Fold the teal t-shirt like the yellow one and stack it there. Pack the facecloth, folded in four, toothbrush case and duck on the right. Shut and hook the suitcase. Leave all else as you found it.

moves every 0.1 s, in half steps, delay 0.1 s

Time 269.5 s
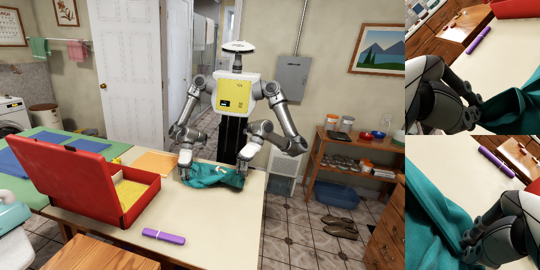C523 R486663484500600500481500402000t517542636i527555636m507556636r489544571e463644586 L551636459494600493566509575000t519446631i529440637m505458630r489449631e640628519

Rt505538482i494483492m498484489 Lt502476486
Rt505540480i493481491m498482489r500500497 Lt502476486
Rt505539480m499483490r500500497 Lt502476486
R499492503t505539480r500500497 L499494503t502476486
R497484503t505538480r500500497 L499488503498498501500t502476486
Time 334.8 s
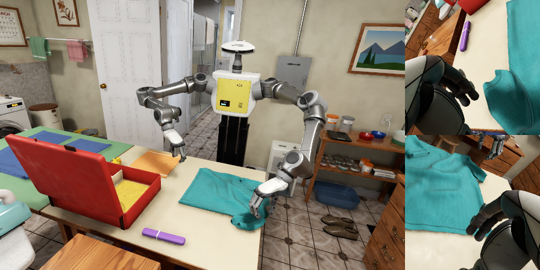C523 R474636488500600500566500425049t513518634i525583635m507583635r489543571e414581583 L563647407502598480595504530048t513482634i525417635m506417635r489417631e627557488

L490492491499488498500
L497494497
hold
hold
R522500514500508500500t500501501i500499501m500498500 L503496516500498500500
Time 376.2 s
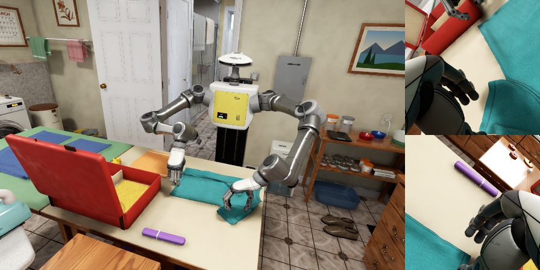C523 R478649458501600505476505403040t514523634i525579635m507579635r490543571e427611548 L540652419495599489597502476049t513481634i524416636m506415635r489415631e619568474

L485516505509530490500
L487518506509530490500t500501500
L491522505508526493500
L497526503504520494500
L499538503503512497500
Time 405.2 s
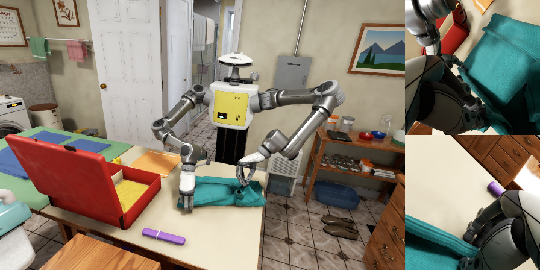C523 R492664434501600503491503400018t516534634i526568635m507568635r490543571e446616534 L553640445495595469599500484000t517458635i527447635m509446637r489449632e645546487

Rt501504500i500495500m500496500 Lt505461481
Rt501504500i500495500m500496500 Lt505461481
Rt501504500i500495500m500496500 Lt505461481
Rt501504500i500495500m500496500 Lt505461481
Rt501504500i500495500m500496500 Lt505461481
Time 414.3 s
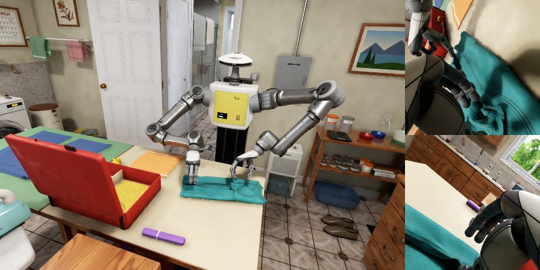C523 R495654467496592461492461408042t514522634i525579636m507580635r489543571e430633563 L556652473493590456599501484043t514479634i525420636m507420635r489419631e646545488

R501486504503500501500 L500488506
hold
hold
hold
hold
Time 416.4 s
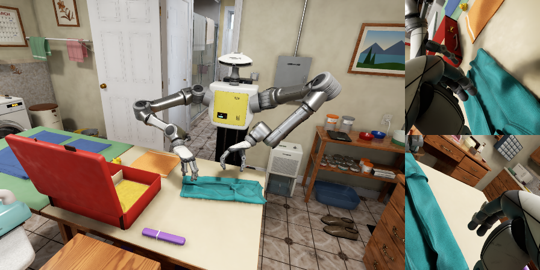C523 R489648465509597477561476424069t512508634i525593635m507593635r489543571e412591561 L543642478489592461599505486069t512492634i525407636m507406635r489406631e636537486

R485500494504462507500 L473496507501500502500
R485500493504464507500 L473496507
R485500493504466507500 L475496508501500502500
R488502496504466507500 L475496508
R492504496506466504500 L475496507503500501500
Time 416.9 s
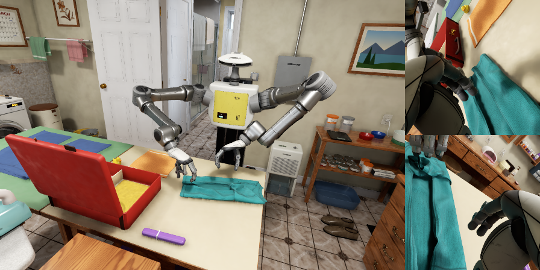C523 R485648463510598482583482447069t512508634i525593635m507593635r489543571e416573554 L536641479489592462599506486069t512492634i525407636m507406635r489406631e629537484

R492506496506466504500 L474496505
R490508497504468505500 L478496503501500502500
R493508498504472505500 L480498505
R495508498504474505500e522520471 L480498505501500502500
R495508498504476505500 L482498504
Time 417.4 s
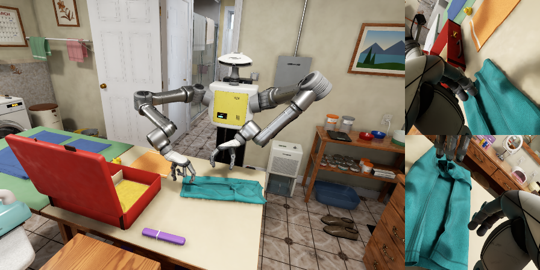C523 R483651462511599488595486471069t512508634i525594635m507593635r489543571e420581549 L530641480488592463599507486069t512492634i525407636m507406635r489406631e624537483

R494506496501480504500 L484498503
R492506496503484503500 L487498505
R496502499501490502500 L491498505501502502500
R500498500501496502500 L497498503
hold
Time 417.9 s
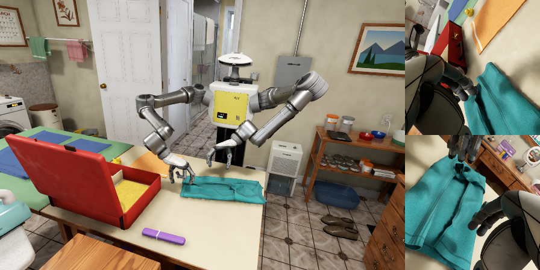C523 R481652460510599491598489485069t512508634i525594635m507593635r489543571e422583545 L526641480487592464599508485069t512492634i525407636m507406635r489406631e622538482

hold
hold
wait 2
R503498503
hold
hold
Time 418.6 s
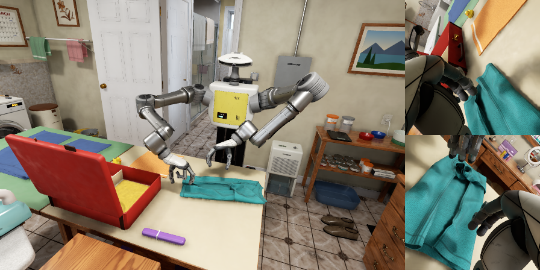C523 R481652460509599492598490485069t512508634i525594635m507593635r489543571e423583545 L526641480487592464599508485069t512492634i525407636m507406635r489406631e622538482

R501498502
hold
R503500501t501503500i500496500m500497500 L494498502499498498500t501496500i500503500m500503500r500504500
R505502502500498500500t501504500i500495500m500495500 L482500504501498497500t501495500i500504500m500505500r500505500
R506504504t500500499i500499500m500499500 L468500507503498497500i500504500
R508506504502498499500t500506500i500497500m500497500r500500499 L460502507505498496500t500493500i499503500m500502500e441486501
R509508501502496499500t500501500i500499500m500499500r501500500 L456504509504498494500t500499500i500501500m500501500e433486502
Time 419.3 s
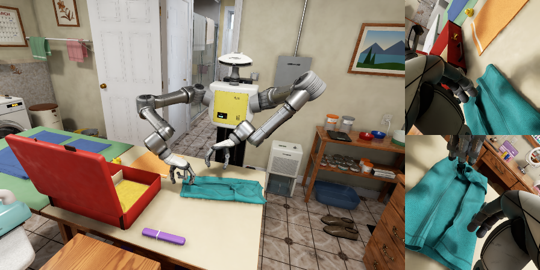C523 R482653461509599492598490486063t512511634i525590635m507590635r489543571e423584544 L521642481489593466599507487059t512487634i525411636m507411635r489410631e613536482

R510508503502496499500t500504500i500498500 L454506507504496494500
R510508503502496499500t500499500 L450510509504496494500
R510510503502496499500 L448512509506496494500
R510512503502496499500t500499500r499500500 L446516510506498492500
R507512502502496499500 L443516507506496492500
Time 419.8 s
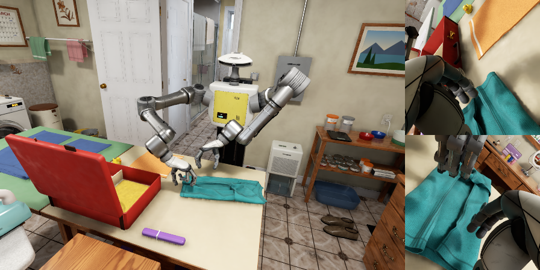C523 R484656461511599494599489490059t512513634i525588635m507589635r490543571e425586542 L508645483496596471599501490059t512487634i525412636m507411635r489410631e595534484

R507512502502496499500 L443518507506496494500
R505512502 L445520506505496496500
R507512502500498500500 L449524505505498496500
R507512502 L448528503506498498500
R505512502501498502500 L452530502506498498500
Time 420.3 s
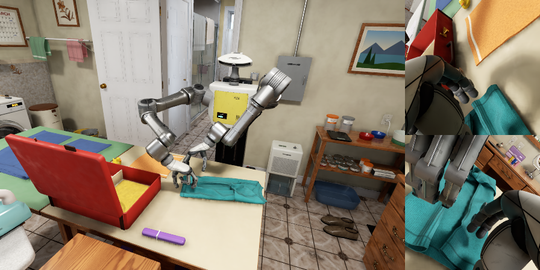C523 R485660461511599496599488492059t512513634i525588635m507589635r489543571e427589541 L495650484502597476600496492059t512487634i525412636m507411635r489410631e578538486

R505512502 L460532501504498499500
R505510502 L475534502502498499500
R505510502 L489536504
R503508503500498500500e508506493 L496534501501498502500
R503508501e508502493 L501532502501500502500
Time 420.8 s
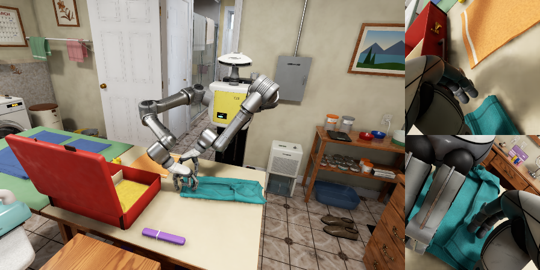C523 R486663461511599496599489493059t512513634i525588635m507589635r489543571e428591540 L487660484504598479600495494059t512487634i525412636m507411635r489410631e571546485

R503504501e507506496 L503522501
Re506510498 L503510501
L501500502
hold
hold
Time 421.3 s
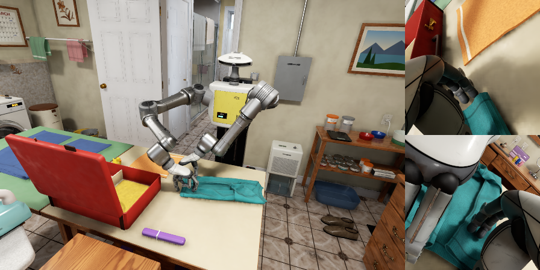C523 R486664461511599496599489493059t512513634i525588635m507589635r489543571e428591540 L487664484503598479600495494059t512487634i525412636m507411635r489410631e570550484

hold
hold
R504498501 L506498500
hold
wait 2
R503498501t500502500i500498500m500498500 L503498501t500499500i500501500m500502500r500502500
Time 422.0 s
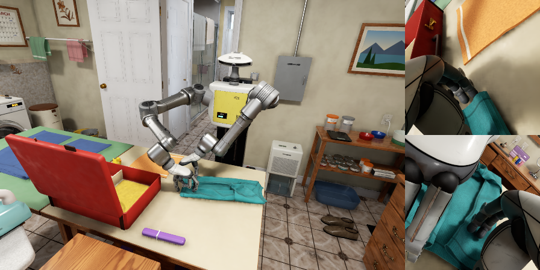C523 R486664461511599496599489493059t512513634i525588635m507589635r489543571e428591540 L487664484503598479600495494058t512487634i525412636m507412635r489411631e571550484

R504498501t501505500i500495500m500495500 L504498501t501496500i500505500m500505500r500505500
R506498500499500498500 L506498500r500505500
R507498502t501505500i500495500m500495500 L509500501t501496500i500505500m500505500r500505500
R507498502t501504500i500495500m500495500 Lt501496500i500506500m500505500r500505500
Ri500495500m500495500 L507498502t501496500i500506500m500505500r500505500
R506498500499500498500t501503500i500495500m500495500 Lt501496500i500506500m500505500r500505500
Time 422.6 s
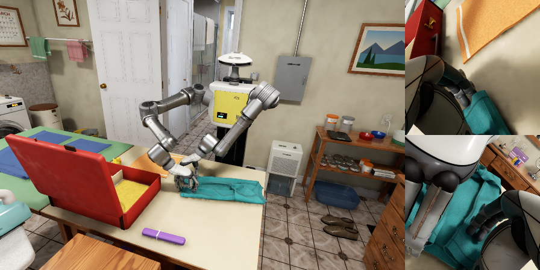C523 R487664461512599496599488493045t513520634i525581635m506581635r489543571e428592540 L488664484503598479600495494046t513481634i525419636m507419635r489418631e572550484

R507498502t501503500i500496500m500495500 L506498500t501496500i500506500m500505500r500505500
R507498502499500498500t501504500i500496500m500495500 L506498500t501496500i500506500m500505500r500505500
Ri500496500m500495500 L506498500t501496500i500506500m500505500r500505500
R506498500499500498500t501504500i500496500m500495500 L506498500t501496500i500506500m500505500r500505500
R507498502499500498500i500496500m500495500 L506498500t501496500i500507499m500505500r500505500
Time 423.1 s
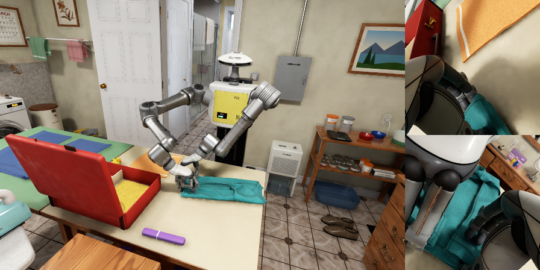C523 R488664461513599496599486493034t514524634i525574635m506574635r489543571e429593540 L489664484503598479600495494031t514475634i525428636m507427635r489426631e573550483

R507498502499500498500t501504500i500495500m500495500 L506498500t501496500i500507499m500505500r500505500
R505498502499500498500t501504500i500495500m500495500 L507498502t501496500i500506500m500505500r500505500
R504498501499500496500i500495500m500495500 L507498502501500502500t501496500i500504500m500505500r500505500
R504500501501500496500t501504500i500495500m500495500 L507498502t501496500i500505500m500505500r500505500
R507500502501500496500i500495500m500495500 L506498500t501496500i500506500m500505500r500505500
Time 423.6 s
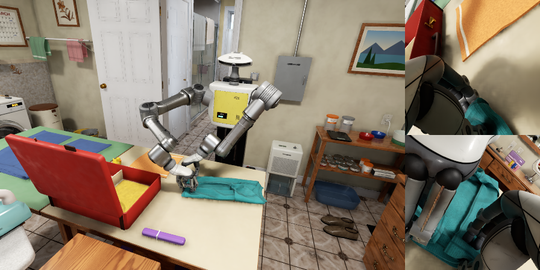C523 R489664461516599495598484494021t515529634i525567635m506566635r489543571e429594540 L491664483503598479600496494018t515470634i525437635m507434635r489434631e575550482

R507498502501500496500t501504500i500495500m500495500 L506500500t501495500m500505500r500505500
R506498500498500494500t501504500i500495500m500495500 L507500502t501495500i499506500m500505500r500505500
R504498501498500494500i500495500m500495500 L507498502t501495500i499506499m500506499r500505500
Rt501504501i500494500m500494500 Lt501495500i500507499m500506500r500505500
Rt501504500i500494499m500494499 Lt501494500m500506500r500505500
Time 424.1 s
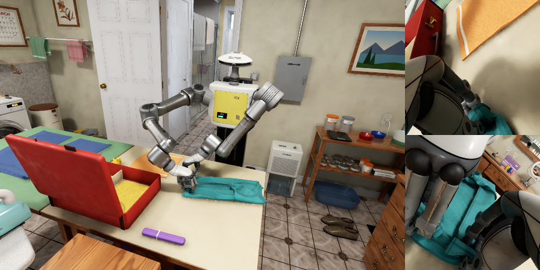C523 R490664461520598495598479494010t516533634i526560636m506559636r489543571e429596541 L492664483503598479600496494006t516465635i525444636m507442636r489442632e576550482

Rt501506500i500493499m500494499 Lt501493500m500506500r500506500
Rt501507499i500494499m500494499 Lt501495499i499503499m500502499r500505500
R503500501i500495499 Lt502488497i498507498m499505498
Rt501507498i499497499m500496498 Lt502481494i497510496m499507496
Rt502514496i498494498m499493496r500501498 Lt503478493i496512495m499508496
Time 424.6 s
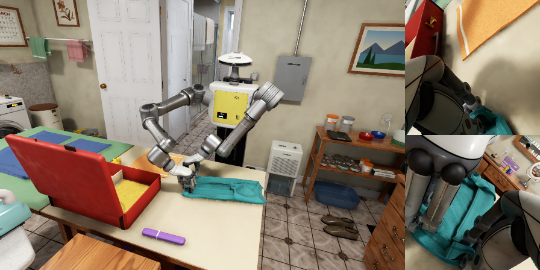C523 R490664460521598495598479494004t516535635i527555636m507555637r489543571e429596541 L492664483503598479600496494003t516465635i526446636m506444637r489448632e576550482

Rt502520494i497492497m499491495r500500497 Lt503478493
Rt502520494i497491497m499490495r500500497 Lt503478493
Rt502520494r500500497 Lt503478493
Rt502519494i497491496r500500497 Lt503478493
Rt502520494r500500497 Lt503478493
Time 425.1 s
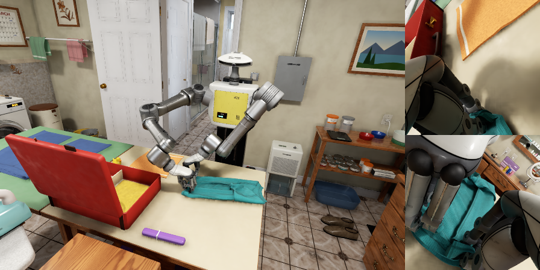C523 R490664461521598495598479494002t516536635i526554636m507555636r489544567e429596541 L492664483503598479600496494002t516465636i524448635m506445636r489448632e576550482

Rt502520494i497491497r500501497 Lt503478493
Rt502520494r500501497 Lt503478493
Rt502520494r500501497 Lt503478493
Rt502520494i497490496r500501497 Lt503478493
Rt502520493m498489495 Lt503478493
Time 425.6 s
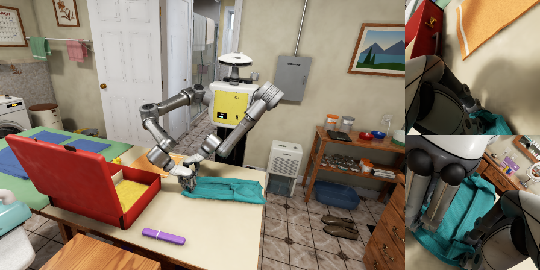C523 R490664461521598495598479494002t516536635i526555636m507555636r489545562e429596541 L492664483503598479600496494002t516465636i524448635m506445636r489448632e576550482

R504496501t502520493i497490496r500501498e506496492 L504494501499500503500t503478493
R507488502501500502500t502520493r500501499e505486490 L504486501t503478493
R507478502t502520493 L506476500501500504500t503478493
R507468502499500504500t502520493 L509470501t503478493e513484500
R509466501500500506500t502520493 L509470501501502504500t503478493e513480502
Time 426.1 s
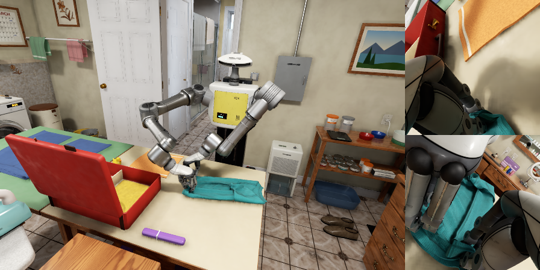C523 R491660460519598495598481494002t516537635i526555636m506554637r489546560e428592540 L492660483501598479600498494002t516465636i524448635m506445636r489448632e579548482

R509466501t502520493 L509468501t503478493e513482502
R509472501501500504500t502520493 L508472499499500503500t503478493
R508474499t502520493 L507476502t503478493
R506484500501500502500t502520493 L504484501501500502500t503478493
R503492501t502520493 L503492501t503478493
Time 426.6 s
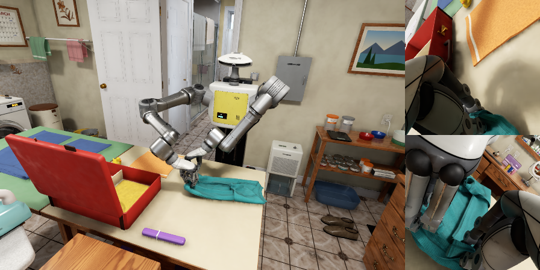C523 R493654460516599496598484493002t516537635i526555636m505554637r489546560e428587539 L494654483499598479600500493002t516465636i524448635m506445636r489448632e582543483

Rt502520493 Lt503478493
Rt502520493 Lt503478493
Rt502520493 Lt503478493
Rt502520493 Lt503478493
Rt502520493 Lt503478493
Rt502520493 Lt503478493
Rt502520493 Lt503478493
Rt502520493 L501498504t503478493
Rt502520493 Lt503478493
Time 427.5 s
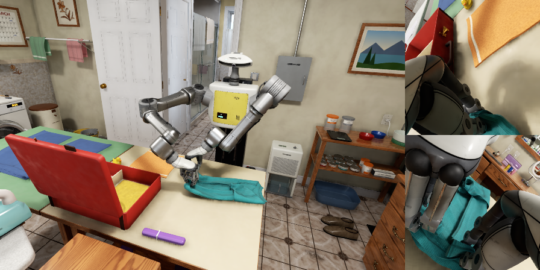C523 R492654460516599496598484493002t516537635i526555636m505554637r489546560e428587539 L494654483498598479600500493002t516465636i524448635m506445636r489448632e582543483

Rt502520493 Lt503478493
Rt502520493 Lt503478493
R507492502499500503500t502520493 L506492500t503478493
R513480502t502520493 L513482500499502503500t503478493
R519470500499500504500t502520493 L519472500499502504500t503478493
R523464499500502506500t502520493 L525466498500502506500t503478493
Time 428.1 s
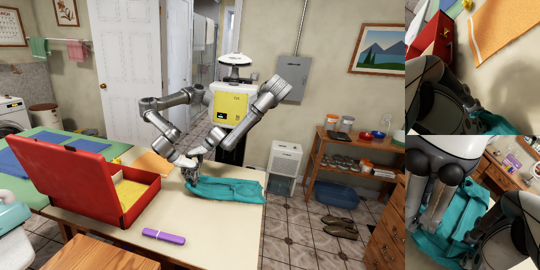C523 R494651460514599495599485494002t516537635i526555636m505554637r489546560e428585539 L495651483497598479600502492002t516465636i524448635m506445636r489448632e585542482

R527464499500502506500t502520493 L527464499502502506500t503478493
R531462498502502506500t502520493 L531464498502502506500t503478493
R533464497502502506500t502520493 L534464499502502506500t503478493
R537464498500502506500t502520493e520468478 L537464498500502506500t503478493
R544466498500500506500t502520493 L543466496500502506500t503478493
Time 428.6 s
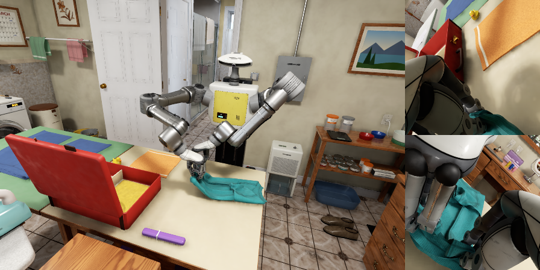C523 R501642459509600496599491492002t516537635i526555636m505554637r489546560e431577536 L503642482491598480599507490002t516465635i524448635m506445636r489448632e599538481

R547466496501500508500t502520493 L547468496500502506500t503478493
R554470496501500508500t502520493 L551472495503502508500t503478493
R558470495499500509500t502520493 L555474494503502508500t503478493
R562472496499502511500t502520493e544470468 L561476494501502508500t503478493
R566474494499502511500t502520493e553468463 L566476494501502508500t503478493
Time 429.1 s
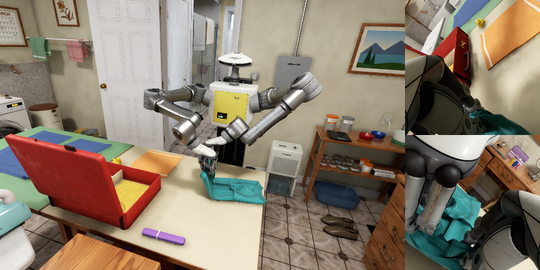C523 R515635458501600496600499491002t516537635i526555636m505554637r489546560e440569529 L516635481484597480598514489002t516465635i524448635m506445636r489448632e619539482

R568478494501500510500t502520493e556472466 L568478494501502508500t503478493
R570482493501500510500t502520493 L570484493503502508500t503478493
R568488494499500511500t502520493 L570492493501502508500t503478493
R568498496499500511500t502520493 L568500494501502510500t503478493
R566506496499500511500t502520493 L566508494501502510500t503478493
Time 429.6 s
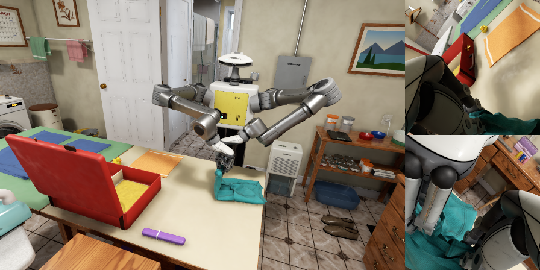C523 R534632456490600498599509491002t516537635i526555636m505554637r489546560e454563521 L535632478475595481597523487002t516465635i524448635m506445636r489448632e644546486

R566514496499500511500t502520493e571498467 L566516494502504512500t503478493
R564522495499500511500t502520493e572500471 L564522495502504512500t503478493
R562526496499502511500t502520493e573504473 L561528494501502510500t503478493
R556528496499502511500t502520493e570510476 L556530496501502510500t503478493
R550528498499500509500t502520493e565514480 L550530498501502510500t503478493
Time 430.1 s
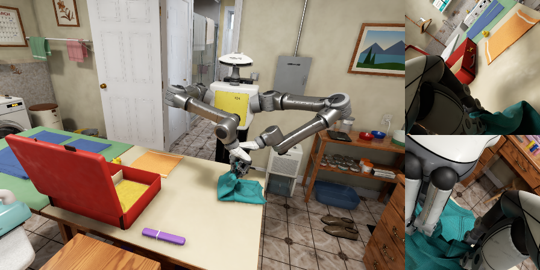C523 R548638454481598499598519490002t516537635i526555636m505554637r489546560e472563514 L549638477467593483594531485002t516465635i524448635m506445636r489448632e667564495

R546528497499500509500t502520493 L546530497501502510500t503478493
R542530498499500509500t502520493 L539532497501502508500t503478493
R535532498501500508500t502520493 L535534497501502508500t503478493
R532534500500500506500t502520493 L532536500503502508500t503478493
R527534499500500506500t502520493 L529536498501502508500t503478493
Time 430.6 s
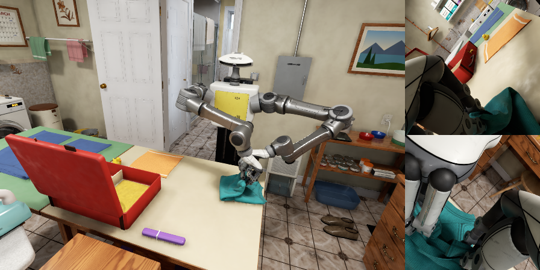C523 R559647453474596499596526491002t516537635i526555636m505554637r489546560e486567511 L560647476459590485591539484002t516465635i524448635m506445636r489448632e678580504

R525532500498500507500t502520493 L525534498500500506500t503478493
R521530499498500507500t502520493 L520532502500500506500t503478493
R519528500499500504500t502520493 L517530500t503478493
R513522502t502520493e533514497 L511522502501502504500t503478493
R505510502t502520493e520508497 L504510501t503478493
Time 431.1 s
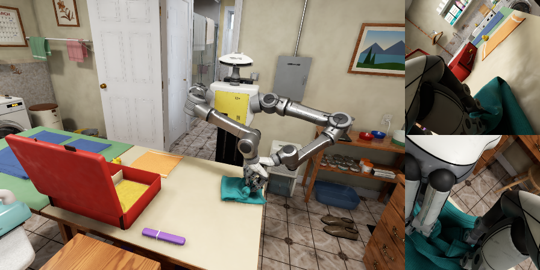C523 R564654452469595500595530491002t516536635i526555636m505554637r489546560e495572510 L565654475455588485589543483002t516465635i524448635m506445636r489448632e682590509

R499500503498500501500t502520493 L501500502500500500500t503478493
Rt502520493 L499498503t503478493
Rt502520493 Lt503478493
Rt502520493 Lt503478493
R501500502t502520493 L501500502t503478493
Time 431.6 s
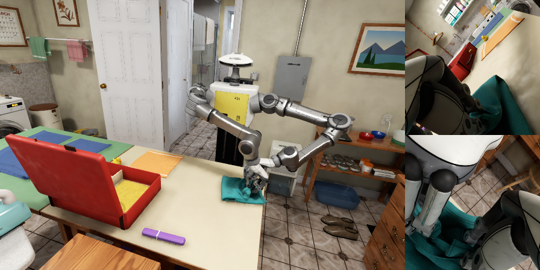C523 R564654452469595499595531491002t516536635i526555636m505554637r489546560e495572510 L565655475455588486589543483002t516465635i524448635m506445636r489448632e682590510

R505504502t502520493 L505504502t503478493
R507508502t502520493 L507506502t503478493
R510508503t502520493 L509508501t503478493
R508506504t502520493 L507506502t503478493
R503502503t502520493 Lt503478493
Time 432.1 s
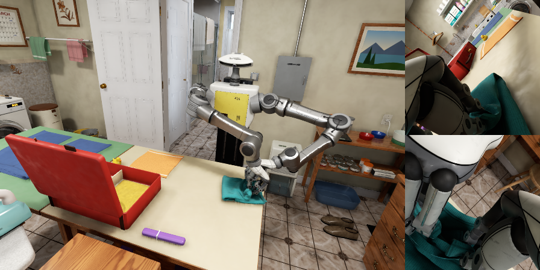C523 R566656452469595499595531491002t516536635i526555636m505554637r489546560e497573510 L567656475455588486589543483002t516464635i524448635m506445636r489448632e683591511

Rt502520493 Lt503478493
Rt502520493 Lt503478493
Rt502520493 Lt503478493
Rt502520493 Lt503478493
Rt502520493 Lt503478493
R496498506t502520493 L497498503t503478493
Rt502520493 L495498504t503478493
R495498504t502520493 Lt503478493
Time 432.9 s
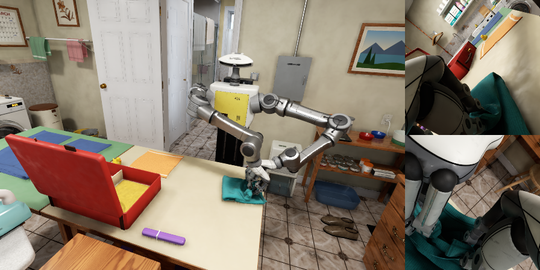C523 R565657452469595499595531490002t516536635i526555636m505554637r489546560e496573510 L566657475455588486589543483002t516464635i524448635m506445636r489448632e683591511

Rt502520493 Lt503478493
Rt502520493 Lt503478493
Rt502520494 Lt502479493i498510496
Rt501512496i499498499m501498497r500499502 Lt501486496i500502499m500499499r500494501
Rt499496499i501513501m502515500r500498506 Lt499503498i501483502m501484500r500483501
Rt497484499i501524500m501530501r500499508 Lt498515499i501471502m501471502r500473500
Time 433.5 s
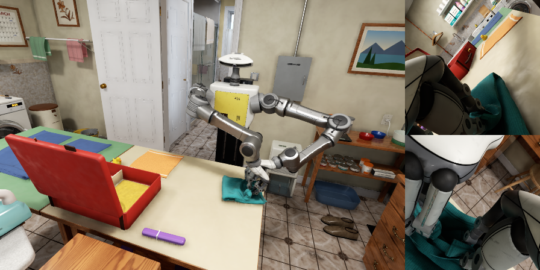C523 R565657452469595499595531491004t516537634i526558636m507558636r489545562e496573510 L566657475455588486589543483004t516463635i526444636m506441636r489442632e683591511

Rt497480499i501526499m500525499r500500507 Lt497519499i499474500m500476500r500479500
Rt497485500i499518499m500516499r500499506 Li499483499m500486499r500490499
Rm500504498 Lt499506500i499493498r500492499
Ri499502500
Li500499499
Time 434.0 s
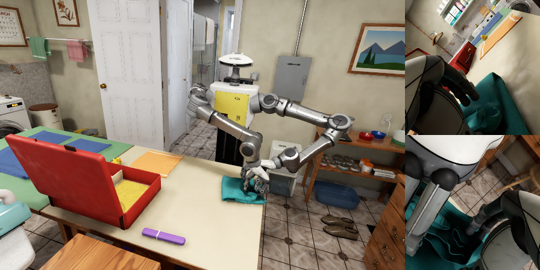C523 R565657452469595499595531491049t513518634i525583636m507583635r489543571e496573510 L566657475455588486589543483049t513482634i525417635m507417636r489417631e683591511

hold
Rt500501500
L499498503499500498500
R499498504501500497500 L501498502499500496500
R501498504501500496500 L501498502498498494500
R501498502498500494500 L501496502498498494500
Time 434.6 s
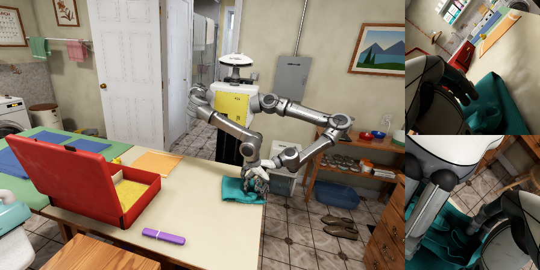C523 R565657452470596500595529491048t513519634i525583636m507583635r489543571e496574510 L566657475457589485590541483048t513482634i525417635m507416636r489416631e682590510

R503496503498500494500 L503496501500498494500
R503496503 L504496501500498494500
R505496502501500496500 L507498502500500494500
R507496502500500494500 L507496502498500494500
R509496501 L507496502498500494500
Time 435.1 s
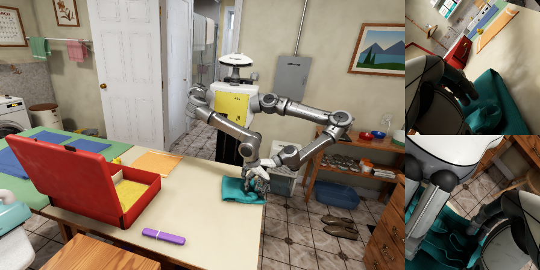C523 R567656452475597499596525491048t513519634i525583636m507583635r489543571e495575510 L568656475461591484592536484048t513482634i525417635m507416636r489416631e682585509

R507496502499500496500 L507496502500498494500
R509498501499500496500 L509496501500498494500
R510498503498500494500 L509496501500498494500
R511496502 L511496501500500494500
R511494502501500496500 L513496502500500494500
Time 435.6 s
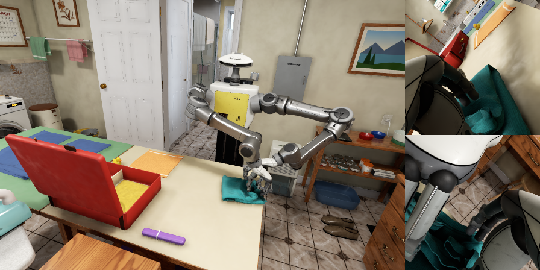C523 R570656451478598498597522490048t513519634i525583636m507583635r489543571e495576510 L571656474467593483594531485048t513482634i525417635m507416636r489416631e682580509

R517494500501500496500 L517494500
R523494500498500494500 L523494500499498496500
R527492499 L527490499499498496500
R530488500499500496500 L529488498499500496500
R530480500 L529482498
